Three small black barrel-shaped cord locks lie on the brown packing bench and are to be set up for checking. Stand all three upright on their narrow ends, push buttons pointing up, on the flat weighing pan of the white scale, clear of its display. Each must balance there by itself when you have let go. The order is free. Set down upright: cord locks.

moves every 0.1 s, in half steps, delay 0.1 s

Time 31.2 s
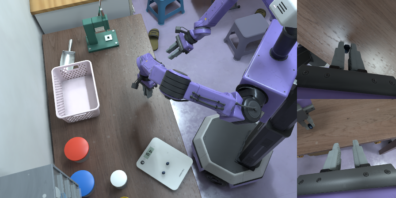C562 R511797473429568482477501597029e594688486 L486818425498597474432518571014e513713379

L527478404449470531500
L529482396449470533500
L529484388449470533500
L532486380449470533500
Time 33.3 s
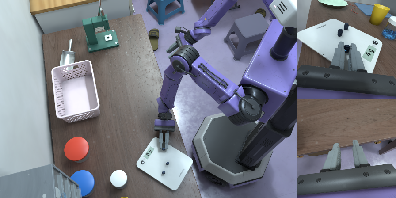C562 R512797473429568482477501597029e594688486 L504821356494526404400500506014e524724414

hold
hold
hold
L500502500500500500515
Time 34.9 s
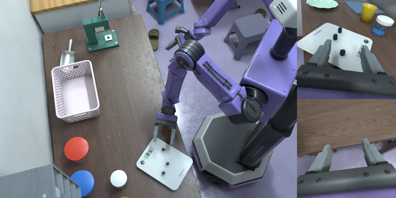C562 R511797473429568482477501597078e594688487 L502811362478531408403505524077e527713411

L467442576513562483500e550414471
L458446584511554484500e544424465
L456450585508544488500e534440464
L460460572504530493500
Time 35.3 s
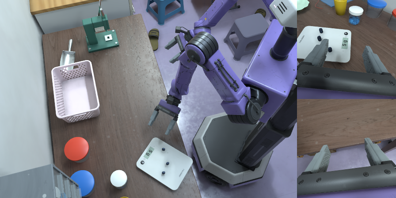C562 R512797473429568482477501597080e594688487 L496801375451542423419510557080e536698406

L469472553503518497500
L483484530
hold
hold
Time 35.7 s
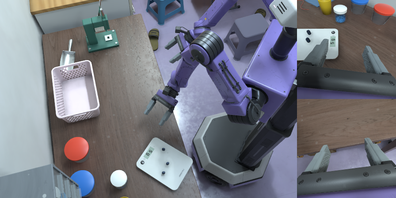C562 R511797473429568482477501597080e595688487 L491797384444544430426511566080e539693403

hold
hold
hold
hold
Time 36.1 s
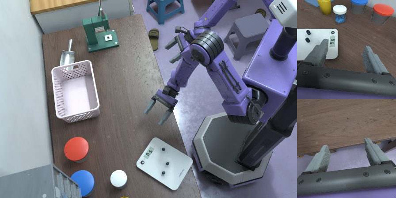C562 R511797473429568482477501597080e595688487 L491797384444544430426511566080e539692403

hold
hold
hold
hold
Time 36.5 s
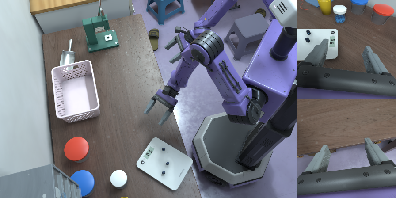C562 R511797473429568482477501597080e594688487 L491797384444544430426511566080e539692403

done
